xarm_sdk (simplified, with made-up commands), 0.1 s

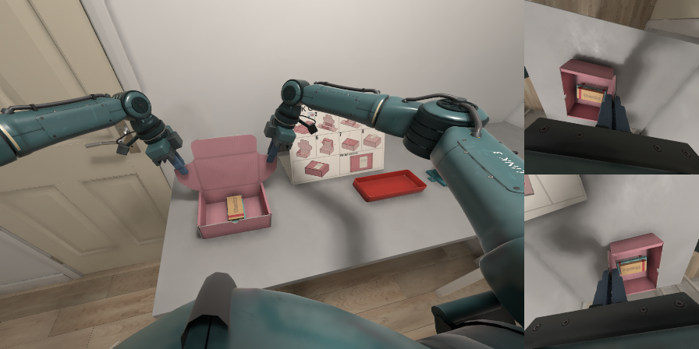R 580 -137 178, 0 30 -95, -100 0 0, 4. L 579 129 176, -1 -29 -96, 100 0 -1, 3. Base. Head -11 43. Camera 111 -17 557, 72 -14 -68, -20 -98 0
right.set_servo_cartesian([580.2, -137.0, 178.1, 179.8, 17.7, -90.2])
right.set_gripper_position(30)
left.set_servo_cartesian([578.7, 129.5, 176.1, -179.4, 16.6, 90.3])
left.set_gripper_position(22)
base.move(0.0, 0.0, 0.0)
head.move(-11.4, 43.1)

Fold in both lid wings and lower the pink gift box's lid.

right.set_servo_cartesian([579.7, -137.2, 179.2, 179.9, 17.7, -90.2])
right.set_gripper_position(0)
left.set_servo_cartesian([578.3, 129.7, 177.2, -179.6, 16.7, 90.3])
left.set_gripper_position(0)
base.move(0.0, -0.1, 0.0)
